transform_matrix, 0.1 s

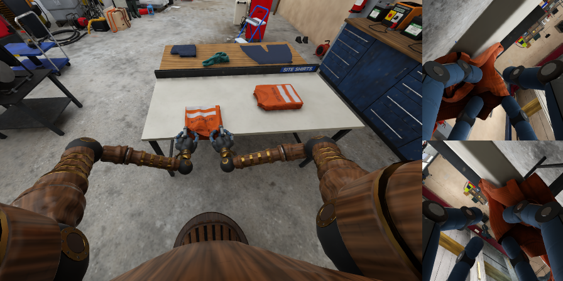R 700 -119 52, 98 1 -21, -1 100 0, 46, tips 0 -32 179, 33 0 179, 0 33 179, -33 0 178. L 707 105 52, 98 1 -21, -1 100 0, 46, tips 0 33 179, 33 0 179, 0 -33 179, -33 0 179. Base. Head -5 55. Camera 109 -6 806, 57 -5 -82, -9 -100 0
right matrix: -0.207 -0.014 0.978 0.700 -0.004 1.000 0.013 -0.119 -0.978 -0.001 -0.207 0.052; gripper: 0.046; thumb: 0.000 -0.032 0.179; index: 0.033 0.000 0.179; middle: 0.000 0.033 0.179; ring: -0.033 0.000 0.178
left matrix: -0.211 -0.005 0.977 0.707 0.001 1.000 0.005 0.105 -0.977 0.002 -0.211 0.052; gripper: 0.046; thumb: 0.000 0.033 0.179; index: 0.033 0.000 0.179; middle: 0.000 -0.033 0.179; ring: -0.033 0.000 0.179
base: 0.000 0.000 0.000
head: -0.087 0.958

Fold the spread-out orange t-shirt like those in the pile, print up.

right matrix: -0.207 -0.014 0.978 0.696 -0.004 1.000 0.013 -0.119 -0.978 -0.001 -0.207 0.052; gripper: 0.058; thumb: 0.000 -0.040 0.179; index: 0.041 0.000 0.179; middle: 0.000 0.040 0.179; ring: -0.041 0.000 0.178
left matrix: -0.213 -0.006 0.977 0.702 0.001 1.000 0.006 0.105 -0.977 0.002 -0.213 0.051; gripper: 0.059; thumb: 0.000 0.041 0.179; index: 0.041 0.000 0.179; middle: 0.000 -0.041 0.179; ring: -0.041 0.000 0.179
head: -0.089 0.959
